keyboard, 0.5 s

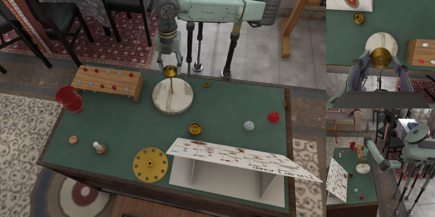R -34 695 558, 0 98 -17, -99 2 16, 56. Base. Camera 920, -8 88 48, 100 9 0

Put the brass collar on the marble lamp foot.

> f9 x8
